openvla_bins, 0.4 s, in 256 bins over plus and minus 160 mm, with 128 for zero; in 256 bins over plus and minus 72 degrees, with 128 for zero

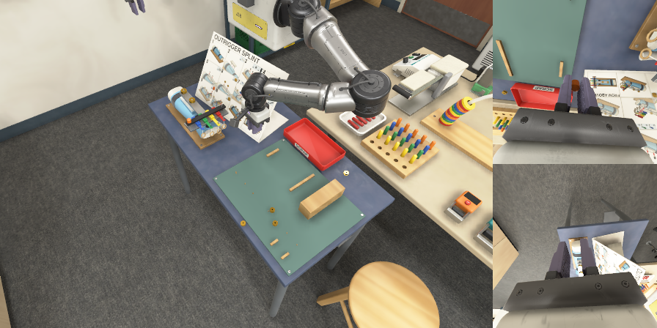R -442 -633 1205, 1 59 80, 77 -52 38, 20. L 31 -131 1052, 1 60 80, -58 -65 49, 14. Base. Camera 927, -1 -60 -80

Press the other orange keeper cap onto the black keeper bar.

128 128 128 128 128 128 55 77 78 149 128 128 128 0 128 128 128
